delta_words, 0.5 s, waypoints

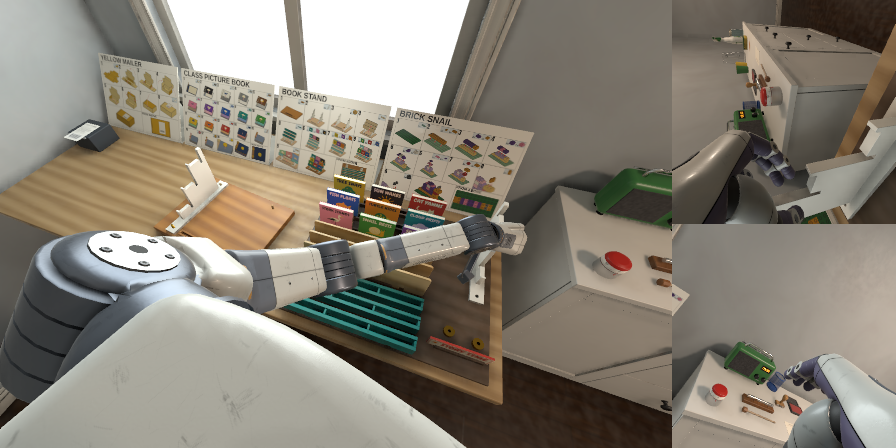R 594 373 47, 32 85 42, 50 -53 68, 96, tips 15 -12 123, 21 106 124, 4 106 125, -13 107 122, -28 104 102. L 437 613 425, 26 67 70, -94 0 34, 28, tips 15 -25 124, 24 -68 125, 6 -68 125, -10 -40 66, -21 -39 60. Base. Head 37 52. Camera 750, 0 79 61, 100 0 0

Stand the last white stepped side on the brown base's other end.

R right 0 tipaway 0t500500500i500500500m500500500r500500500l500500500 L right 1 down 26 near 1 tipaway 0 close 1t500500500r500500500l500500500 B500500500
